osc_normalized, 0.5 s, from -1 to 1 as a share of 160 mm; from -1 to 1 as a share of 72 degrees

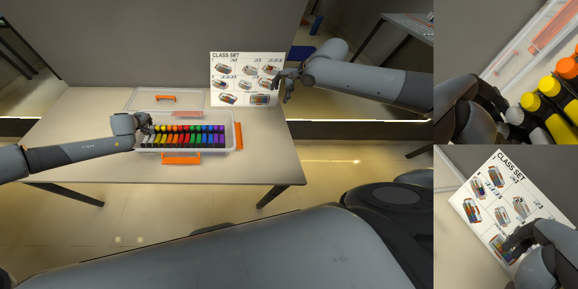R 591 -391 257, 0 0 -100, 100 7 0, 74, tips 17 1 124, 28 92 125, 6 92 125, -13 40 66. L 657 227 92, 15 15 -98, -97 20 -12, 29, tips 16 -23 123, 26 -70 124, 6 -67 125, -13 -40 66. Base. Camera 120 -14 661, 55 -11 -83, -20 -98 0

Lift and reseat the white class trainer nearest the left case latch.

[0.000, 0.000, 0.000, 0.000, 0.000, 0.000, -0.55, 0.000, 0.000, 0.000, 0.000, 0.000, 0.000, 0.000, 0.000, 0.000, 0.000, 0.000, 0.000, 0.004, 0.002, -0.016, 0.000, 0.000, 0.000, 0.63, 0.001, -0.041, 0.001, -0.004, 0.040, 0.000, 0.000, -0.010, 0.001, 0.000, 0.000, 0.000, 0.000, 0.000, 0.000]
